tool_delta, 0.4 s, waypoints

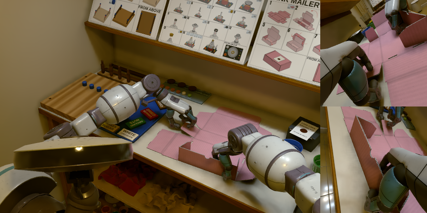R 243 1025 1018, 4 99 -15, -25 15 96, 26, tips 25 26 133, 25 90 135, 8 54 93. L 109 1013 1284, 25 96 -9, -91 26 31, 15, tips 25 -34 133, 26 -84 135, 8 -54 92. Base. Camera 1852, 0 57 82, 100 0 0

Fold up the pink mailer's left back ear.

R499501521507500498499t495504497i499510507m500500499 L497467507503500500501t500501500i500500500m500500500 B500500500
